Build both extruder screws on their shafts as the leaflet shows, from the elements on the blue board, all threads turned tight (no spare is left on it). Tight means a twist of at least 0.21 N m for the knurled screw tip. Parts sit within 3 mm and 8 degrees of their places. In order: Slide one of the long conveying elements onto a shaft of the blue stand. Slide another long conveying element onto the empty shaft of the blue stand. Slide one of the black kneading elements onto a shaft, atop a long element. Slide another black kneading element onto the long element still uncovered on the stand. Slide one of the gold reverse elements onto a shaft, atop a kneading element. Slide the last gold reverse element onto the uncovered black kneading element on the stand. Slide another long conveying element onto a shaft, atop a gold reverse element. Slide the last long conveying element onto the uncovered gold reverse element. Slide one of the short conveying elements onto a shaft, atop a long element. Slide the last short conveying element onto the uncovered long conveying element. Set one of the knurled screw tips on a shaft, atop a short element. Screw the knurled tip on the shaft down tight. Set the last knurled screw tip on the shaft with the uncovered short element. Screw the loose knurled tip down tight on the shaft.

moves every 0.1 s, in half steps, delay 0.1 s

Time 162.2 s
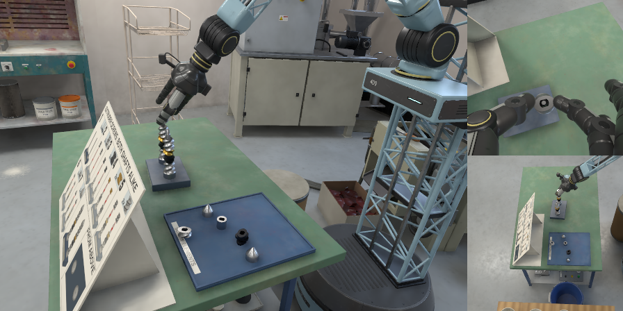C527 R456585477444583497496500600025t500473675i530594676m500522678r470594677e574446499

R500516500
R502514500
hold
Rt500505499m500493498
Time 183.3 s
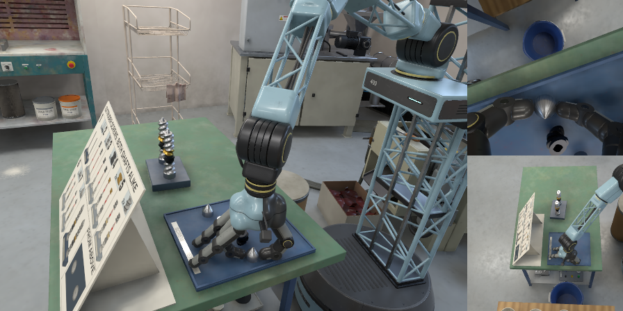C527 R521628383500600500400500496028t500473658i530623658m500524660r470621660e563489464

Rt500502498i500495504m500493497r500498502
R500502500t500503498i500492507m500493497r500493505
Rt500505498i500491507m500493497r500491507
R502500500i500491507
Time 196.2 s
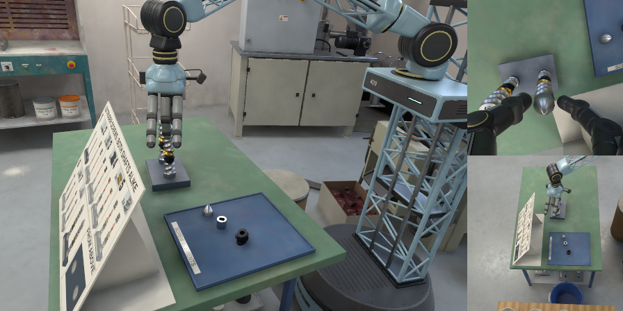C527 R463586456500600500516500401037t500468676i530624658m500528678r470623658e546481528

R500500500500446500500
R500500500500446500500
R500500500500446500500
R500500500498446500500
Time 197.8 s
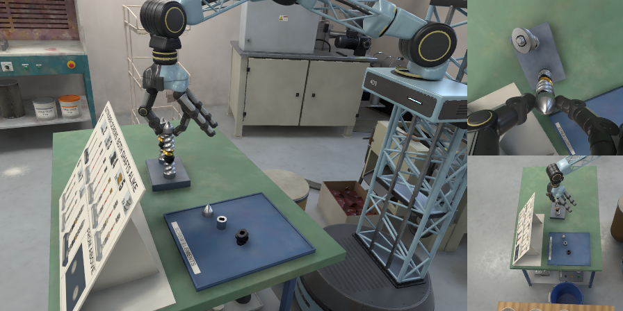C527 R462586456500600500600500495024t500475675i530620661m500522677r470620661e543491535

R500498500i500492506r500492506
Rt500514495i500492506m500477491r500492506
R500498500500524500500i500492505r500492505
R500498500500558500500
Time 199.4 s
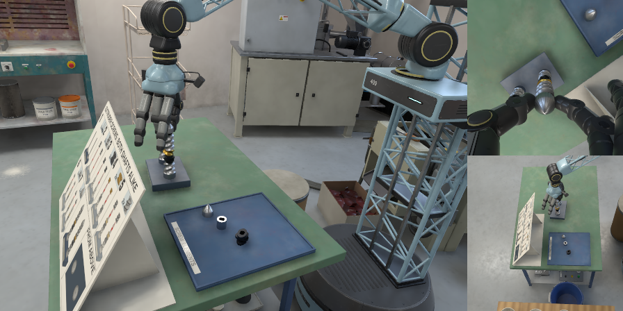C527 R462586456500600500465500406024t500475675i530598675m500522678r470598675e547479526

R502498499500594500500t500511497m500483494
R502500499500594500500i500498500r500498500e508484477
R502498500502594500500i500498501m500484494r500498501
R502500500500596498500
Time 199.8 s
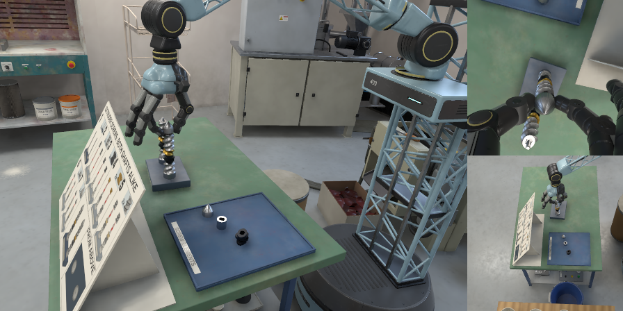C527 R462586456500600499415499448024t500475676i530596676m500522678r470596676e549476521

R500500498500596498500t500509497m500485495e508488475
R500500500500596500500m500486495
R500500500502590500500t500508497m500487495
R502498500502578500500
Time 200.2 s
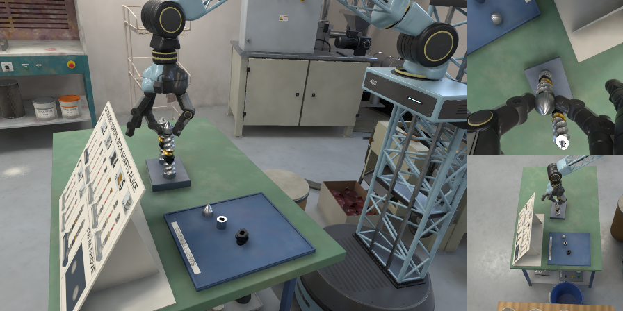C527 R462586456500600499401500513024t500475676i530595676m500522678r470595676e551473516

R500500498500560500500t500505498m500491497
R500500500500540500500t500501500m500497500e501498494
R500498500500516500500t500499500m500500501
R500500500500484500500t500499500m500501500
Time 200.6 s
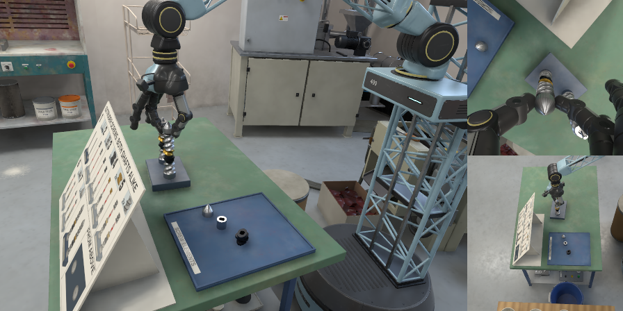C527 R462586456500600499413500550025t500475676i530595676m500523678r470595676e553471512

R500500500500456500500t500499500
R500500500500430500500t500499500m500501499
R500500500500414500500t500496500m500503499
R501500502498406500500t500495500m500504500
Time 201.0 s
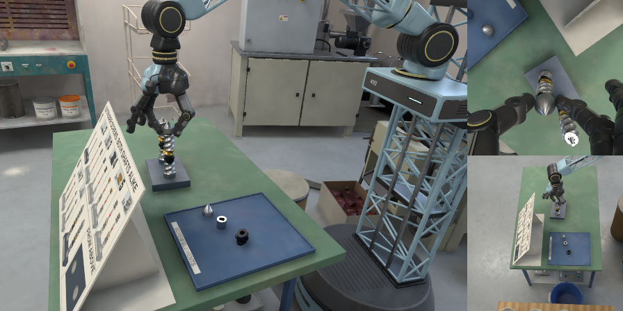C527 R462586456500600500401500516029t500473676i530595676m500525678r470595676e552472514

R502500500498406500500i500502499m500503500r500502499e489518530
R500500500500406500500t500498500i500515491m500502500r500516491
R500500500500406500500i500517491m500501500r500517491
R500500500500406500500i500516490r500516490
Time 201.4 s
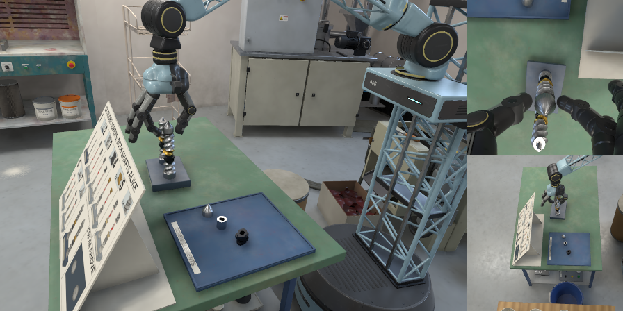C527 R462586456500600500413500452036t500469676i530602673m500528678r470603672e550475519

R500500502498406500500i500515489r500515489e487520528
R500500500498406500500i500513490r500512491
R500500502500408500500i500510492r500510492
R500500498500408500500i500505496e492522523
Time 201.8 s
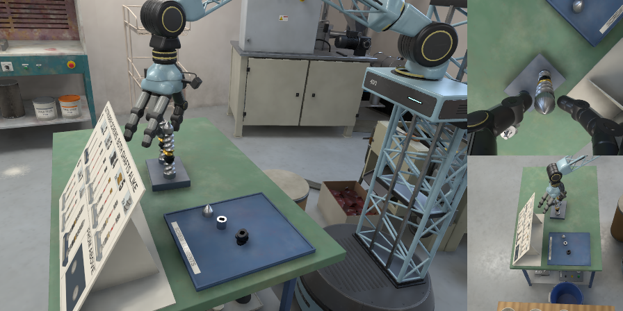C527 R462586456500600499461500408036t500469676i530622659m500528678r470621660e548478524

R500498498500406500500
R500500502498406500500i500503497
R500500500498408500500i500503497
R500500500498410501500e491520520
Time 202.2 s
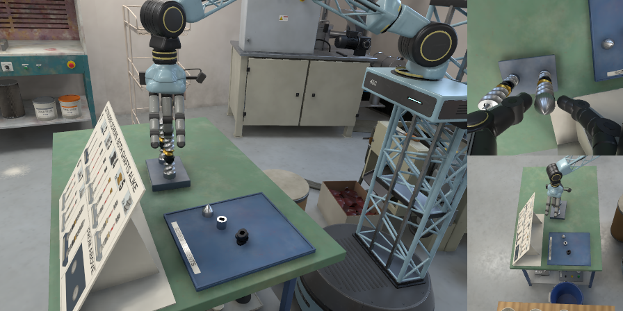C527 R463586456501600499526499404036t500469676i530622659m500528678r470624657e546483528

R500500500500410502500t500502500m500499500
R500502500500410500500t500505500m500496500
R500500498500410500500i500503497e492522515
R500500498500410500500t500505500m500496500e490532522
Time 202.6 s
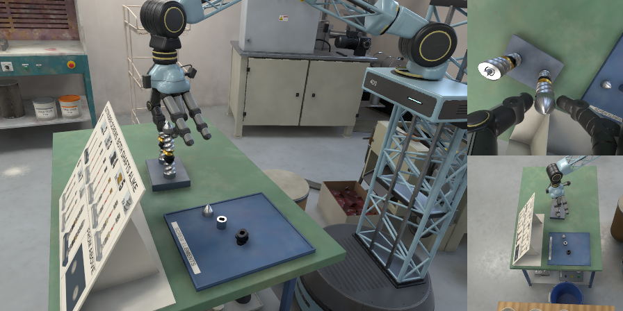C527 R462586456500600500579500439032t500471676i530622660m500526678r470624657e544486532

R500500502500410500500t500501500m500499500
R500500500498422500500t500504498i500502498m500494498r500498501
R500498498498454500500t500510497i500499501m500485495r500495505
R500500500500484502500t500516494i500495504m500476490r500493506
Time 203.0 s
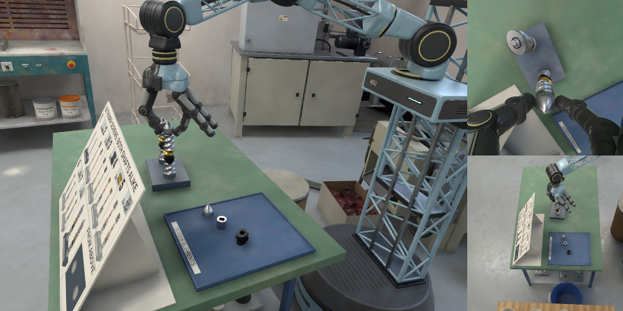C527 R463586456501600500600499492026t500474675i530621661m500523677r470623658e543492535

Ri500493506m500478491r500492506
R500498500t500516494i500492506m500476491r500492506
Ri500492506r500492506
Ri500493505r500492505
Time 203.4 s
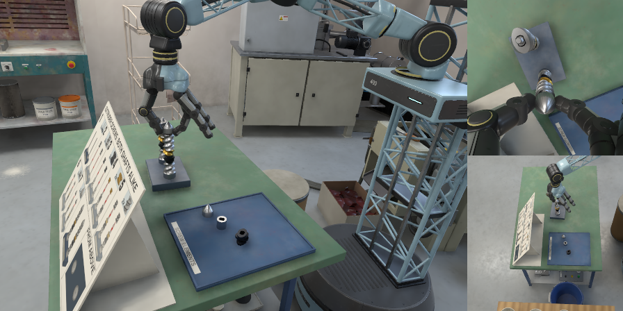C527 R462586456500600500600500495023t500476675i530613667m500522677r470614666e543492536

Rr500492505
R500496500t500515495i500498501m500477491r500492505e497506503
Rm500478491r500492505
Ri500499500r500492504
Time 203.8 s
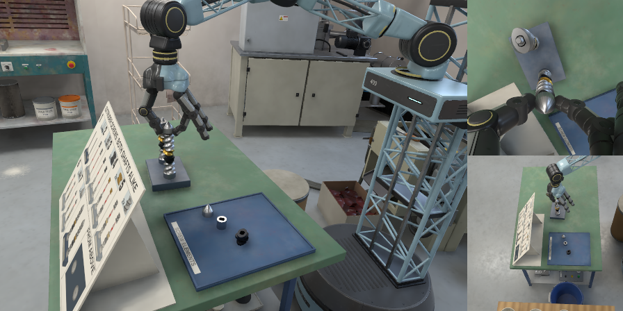C527 R462586456500600500600500495023t500476675i530607671m500522677r470605672e542492536

R500496500500500500500t500514495i500497502m500479492r500495502
Rt500513495i500495503r500497501
Ri500495503m500480493r500496501
R500498500500526500500t500513496i500498501e508474483
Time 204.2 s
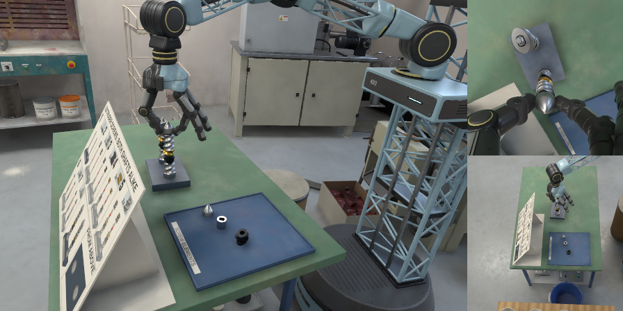C527 R462586456500600500600500495023t500476675i530604673m500522677r470598675e542493536

R500498500500562500500t500512496i500498501m500481493
R500496500502586500500
R500498502500592500500i500498501m500482493
R502498500500592500500t500511496m500483494
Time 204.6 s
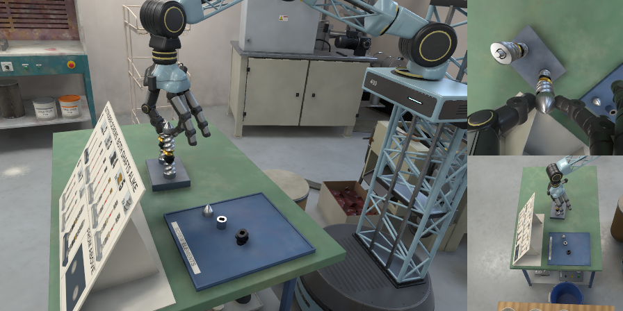C527 R462586456500600500588500453023t500476675i530602674m500522677r470594676e544488533

R502498500502590500500
R502498500502590499500t500510496i500498500m500484494e508482483
R502498500500592498500
R501498502500592500500i500498501
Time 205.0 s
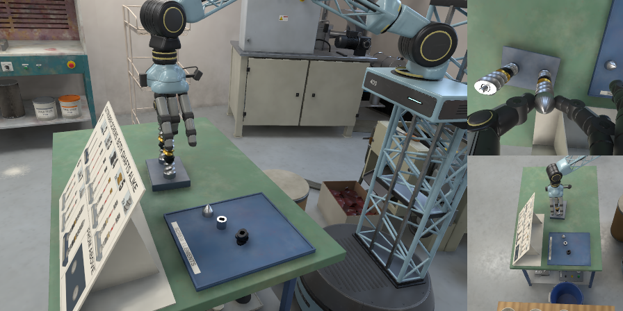C527 R462586456500600500542500409023t500475675i530599675m500521677r470594676e546483529

R502498500502592500500t500511496i500496502
R502498500502592500500e509482481
R502498500500592500500t500512496m500483494
R502498500500592500500
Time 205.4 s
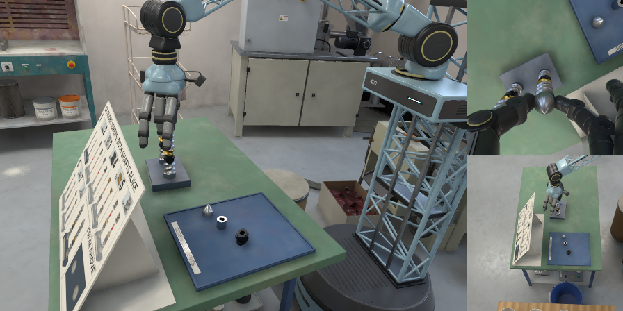C527 R462586456500600500478500402023t500475675i530596676m500521677r470594676e547479525

R502498500500594498500
R502498499500596498500
R502498499502596500500e510484476
R502498499502596500500
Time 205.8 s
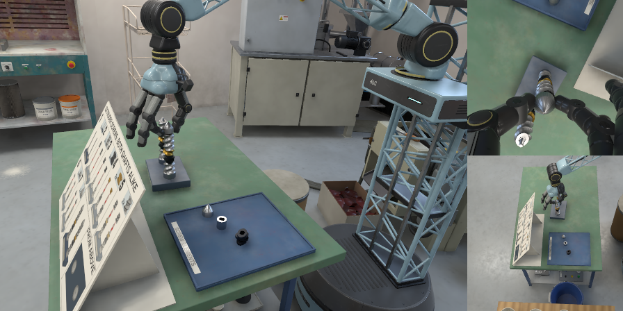C527 R462586456500600499422500437023t500475675i530595676m500522677r470594676e549475520

R502498499500596500500
R502498499500596498500
R502498499500596498500
R500498498502588499500e508492475
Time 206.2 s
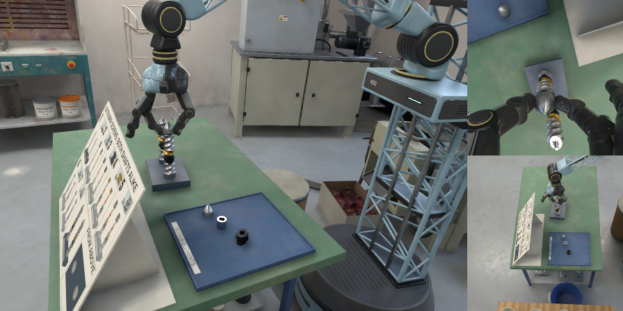C527 R462586456500600499400500500023t500475675i530595676m500522677r470594676e552472515

R500498498502574500500
R500498498500556500500t500506498m500491497
R500496498500534500500t500501500m500499500
R500498498500508500500t500499500m500501500
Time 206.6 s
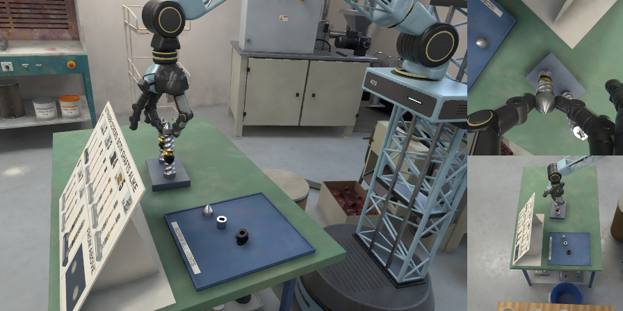C527 R462586456500600499412500547024t500475675i530595676m500522677r470594676e553470511

R500498498500480500500
R500500500500450500500t500499500
R500500502500424500500t500499500m500500499
R500500500498408500500t500495500i500504498m500504500r500504498
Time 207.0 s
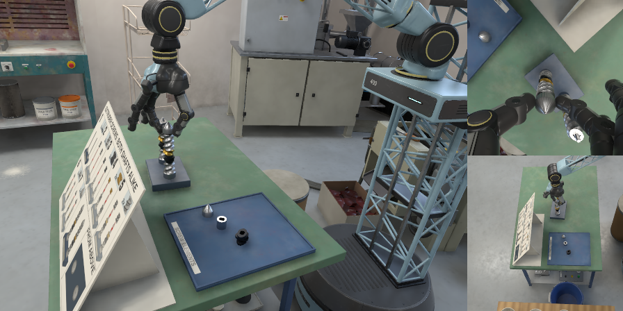C527 R462586456500600500404500529027t500474676i530595676m500524678r470594676e553470511

R500500500498404500500e488516534
R500500500498404500500
R500502500500406500500i500514492r500514493
R500500500500406500500i500516490m500501500r500518490
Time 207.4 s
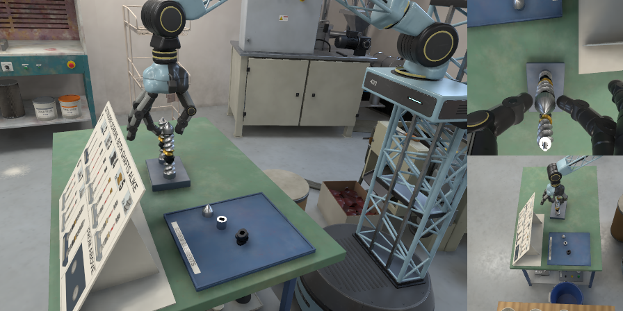C527 R462586456500600499407500462035t500469676i530599674m500528678r470598674e551473517

R502500500500406500500i500516490r500516490
R500500502498406500500i500514490r500514490e489520530
R500500500498406500500i500511492r500510492
R500500500498408500500i500508494r500508494
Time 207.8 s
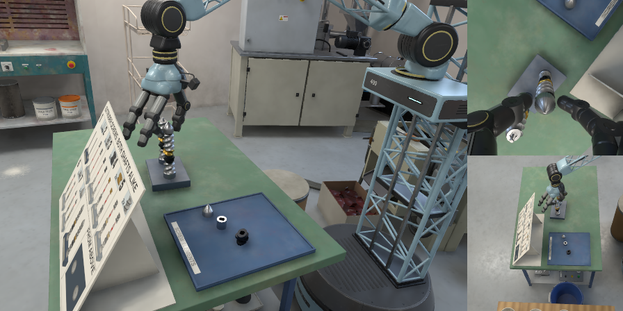C527 R462586456500600499451500413036t500469676i530619662m500528678r470618662e549476522

R500498500500408500500
R500500500500406500500r500502498e490522522
R500500500500406502500i500502498
R500500500498408500500
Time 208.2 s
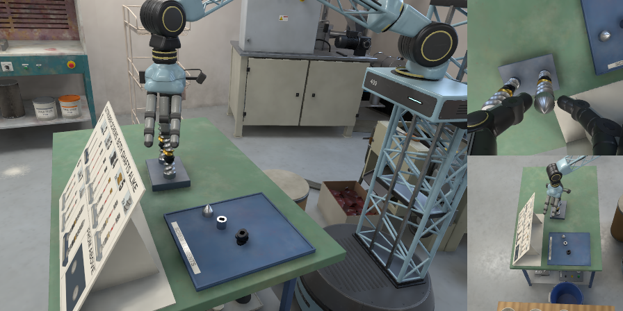C527 R462586456500600500515500401036t500469676i530623659m500528678r470624658e547480526

R500500498498410500500
R500500498500410500500t500502500i500502498m500498500e491524519
R500500502500410502500t500505500m500496500
R502500500500410500500
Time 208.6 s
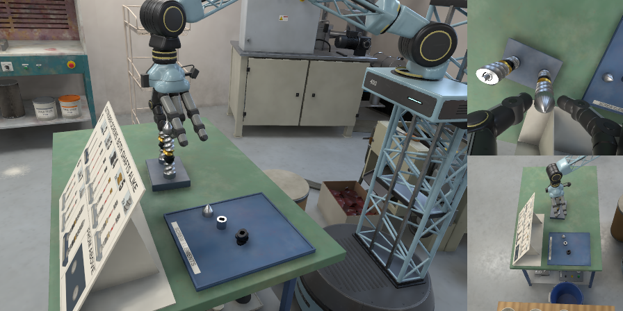C527 R462586456500600500572500430035t500470676i530623659m500528678r470624657e545484530

R500500500498410500500t500505500m500496500
R500500498498410500500t500501500m500499500e491528520
R500500500500430500500t500506498i500501499m500491497r500497503
R500500500500464500500t500511496i500497502m500483494r500495505e495518511
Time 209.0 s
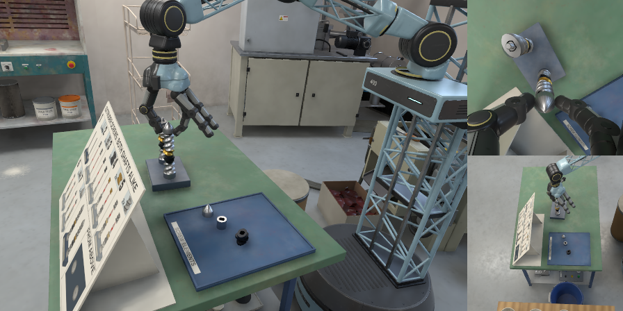C527 R462586456500600499599499486028t500473676i530622659m500524678r470624657e543489534

Rt500517494i500493505m500475490r500493506
Ri500492506r500492506
Rt500516494i500495504m500476490r500492506
R500498500500508500500i500498501r500492506
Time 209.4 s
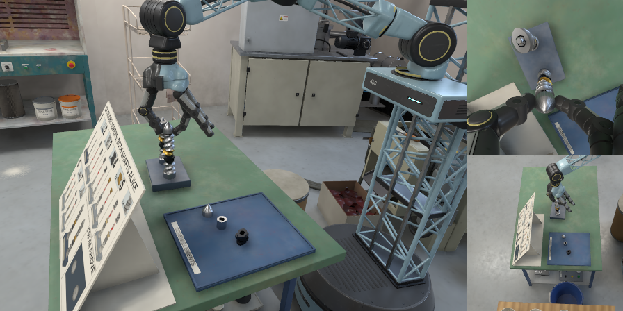C527 R462586456501600500600499495024t500475675i530610669m500522677r470616664e543491535

R500498500500536500500m500476491r500492505
R500500500500570500500i500499500r500492505
R500498500502588500500t500515495i500495503r500492505e507482489
R500498500502592500500i500493504m500477491r500492505
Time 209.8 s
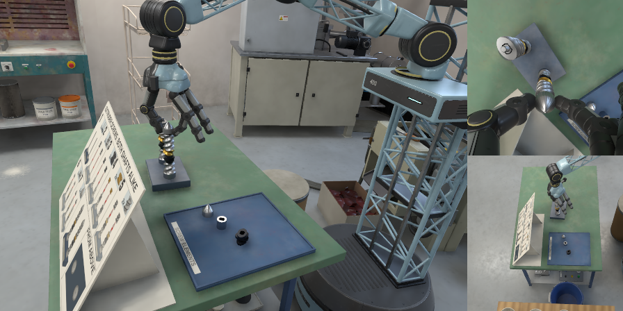C527 R462586456500600499593499463024t500475675i530608670m500522677r470607670e543489534

R500500500502592500500i500493504m500478491r500492504
R502498500500592500500
R502500500500592500500t500514495i500496502m500478492r500496502e507482489
R502500500500592500500i500496502m500479492r500496502
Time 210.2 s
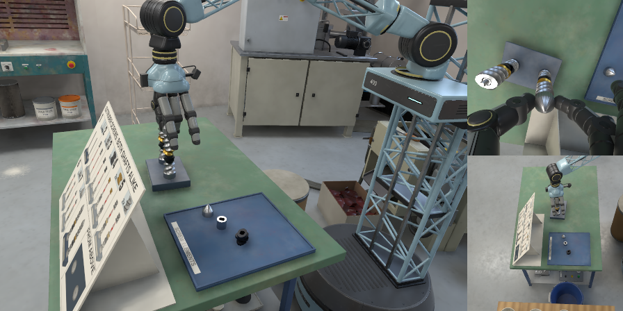C527 R462586456500600499552500415024t500475675i530601674m500522677r470598675e545485531

R502500500500592498500
R502500500502590499500i500497501
R502500500502590500500
R502500500502592500500e508482483
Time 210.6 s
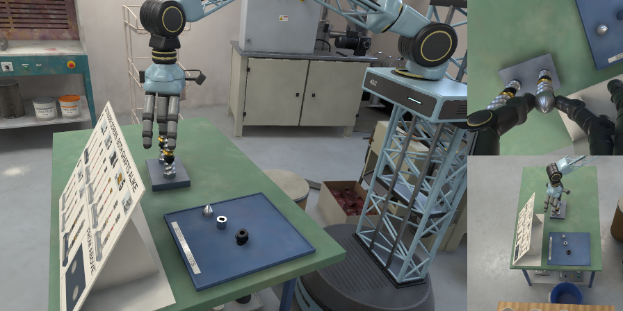C527 R462586456500600500490500401024t500475675i530597676m500522677r470595677e546481527

R502498500500592500500i500498501
R502500500500592498500
R502498499500594500500
R502500499502594500500
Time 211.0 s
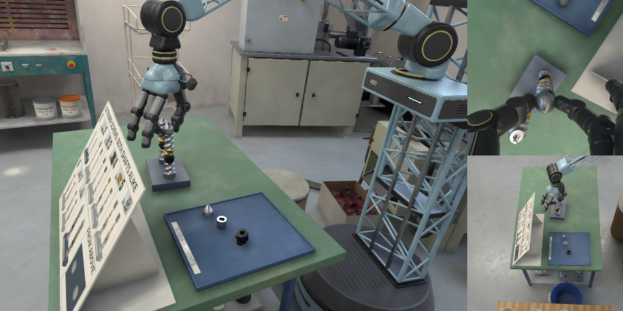C527 R462586456500600499431500427024t500475675i530595676m500522677r470595677e548478523

R502498499500594500500e510484478
R502500499500596498500
R502500499500596498500
R500498498502596500500e509486473
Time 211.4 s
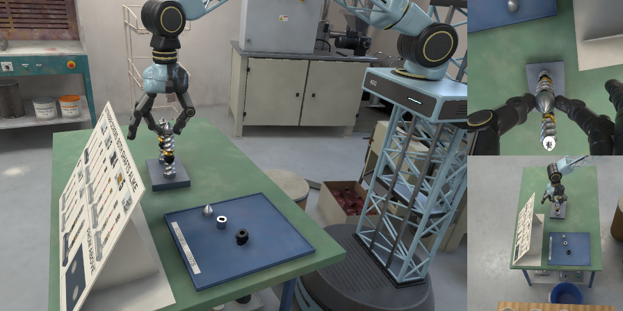C527 R462586456500600499401500487024t500475675i530595677m500522677r470595677e550474519

R500498498502586500500
R500500498500572500500t500513496m500480493
R500500498500552500500t500506498m500490497
R500498498500532500500t500499500m500499500
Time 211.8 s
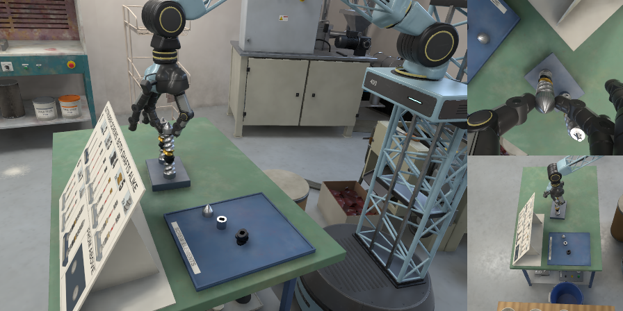C527 R462586456500600500409500542024t500475675i530595677m500522677r470595677e552471514

R500500498500502500500m500501500
R500500498500472500500t500499500
R500500500500444500500
R500500500498422500500t500498500m500500499
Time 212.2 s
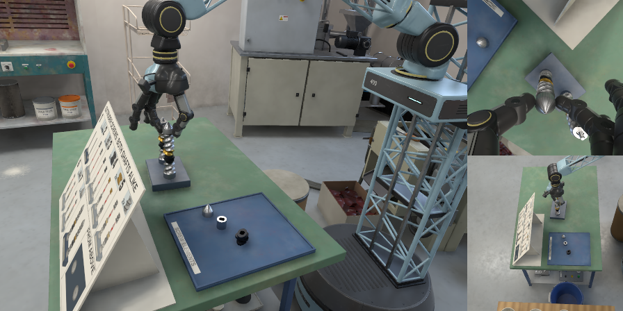C527 R463586456500600500408500539028t500473675i530595677m500525678r470595677e553471513

R500500500498410500500t500497500m500503500e487518530
R500500502500406500500m500503500
R500500502500406500500
R500498500498406500500t500499500i500512493m500502500r500512493
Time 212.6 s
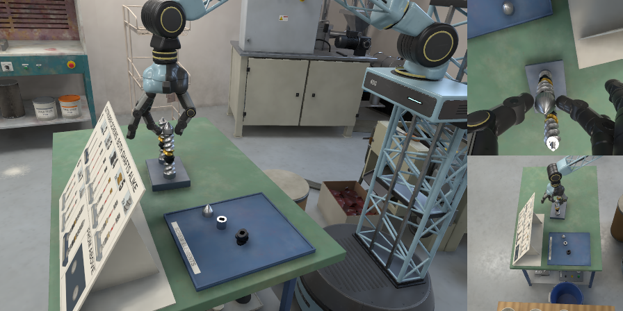C527 R462586456500600500403500477033t500471676i530595677m500527678r470595677e550474518

R500500500498406500500t500499500i500517491r500517491e489520528
R500500500500406500500t500499500i500520488r500520488
R500500500500406500500t500499500i500516489r500516489
R500498498500406500500t500499500i500513490r500513490e490520524
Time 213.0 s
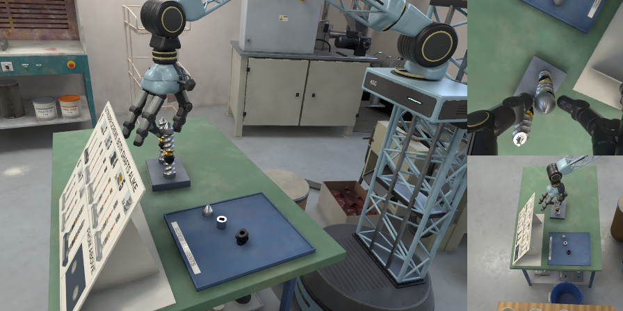C527 R462586456500600500438500421035t500470676i530613667m500528678r470613667e548477523

R502500500498408500500i500509493m500501500r500509493
R500502502498408500500i500506495r500506495
R500500500500406500500
R500500498500406500500
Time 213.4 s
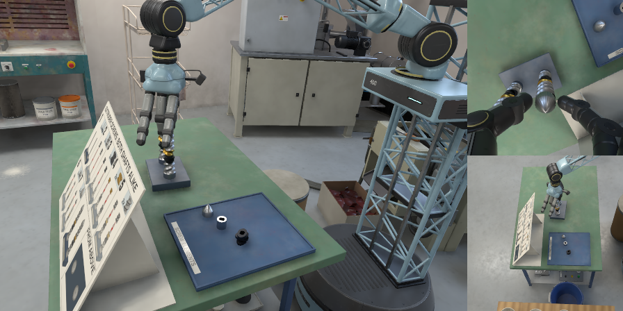C527 R462586456500600499500499400036t500469676i530624658m500529678r470624658e546481527

R500500500500408502500i500502498r500502498e491522520
R500500502498410501500
R502500500498410500500t500503500i500502498m500498500r500502498
R500500498500410500500t500505500m500496500
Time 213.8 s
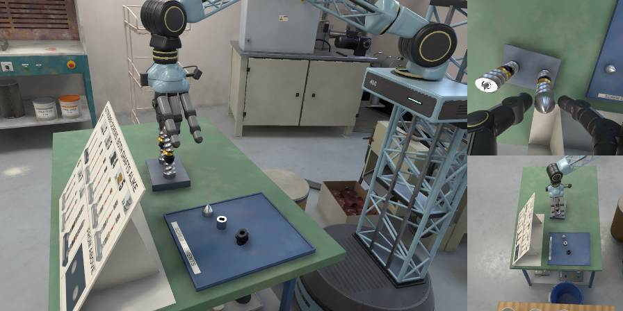C527 R462586456500600499561499421037t500469676i530622659m500529678r470622659e545485531

R500500498500410500500e490526516
R500500500500410500500t500504500m500496500e489534522
R500500500498412500500t500499500i500503497m500496500r500503497
R500500500500434500500t500501500m500500501
